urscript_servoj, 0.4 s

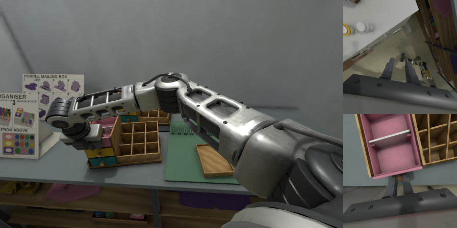R joints 92 16 -102 72 73 -81 95, 583 -112 978, 30 -22 -93, -59 -81 0, 15. L joints 103 67 -77 102 101 -113 38, 400 341 1158, 0 0 -100, 0 -100 0, 30. Torso joints 464. Base. Head -43 31. Camera 106 -61 1360, 63 -58 -52, -68 -73 0
servoj([1.5997, 0.2833, -1.7796, 1.2544, 1.2687, -1.4114, 1.6619]) # right
rq_move(221) # right
servoj([1.7974, 1.1690, -1.3504, 1.7840, 1.7623, -1.9673, 0.6601]) # left
rq_move(185) # left
set_torso([0.464])
set_base([0.000, 0.000, 0.0000])
set_head([-0.7452, 0.5495])

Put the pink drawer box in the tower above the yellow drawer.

rq_move(196) # right
set_base([0.000, 0.000, -0.0003])
set_head([-0.7439, 0.5499])
